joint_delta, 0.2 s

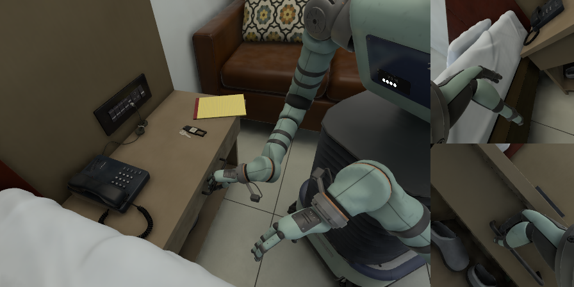R joints 22 19 -29 96 -39 -77 113, 533 -233 39, 43 -27 -86, 74 -44 51, 0, tips 13 33 104, 18 47 105, 4 42 105. L joints 28 15 -39 133 -4 -99 74, 491 70 209, 34 0 -94, -94 0 -34, 81, tips 13 10 103, 18 -89 104, 3 -89 105. Torso joints 6. Camera 624 206 681, -19 -69 -69, -92 37 -11

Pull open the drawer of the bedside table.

R499500500502500499499500t504528484i498478489m500491494
